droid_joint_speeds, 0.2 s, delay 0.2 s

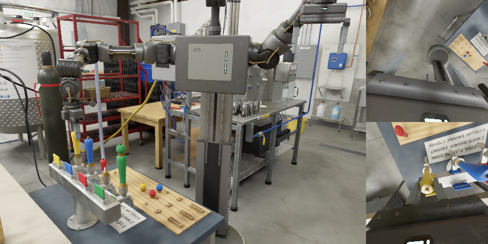R joints 94 61 -110 89 -73 2 144, 490 -509 302, 0 -1 -100, 45 89 0, 33. L joints -29 147 38 89 -84 47 125, 493 397 671, 0 0 -100, 0 -100 0, 110. Torso joints 916. Base. Camera 1350 267 655, -92 -30 -26, -31 95 1

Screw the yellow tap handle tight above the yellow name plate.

[0.00, -0.01, 0.00, -0.01, 0.00, 0.00, 0.00, 1.00, -0.01, 0.01, 0.00, -0.01, 0.00, 0.00, -0.01, 0.00, 0.000, 0.000, 0.000, 0.00]
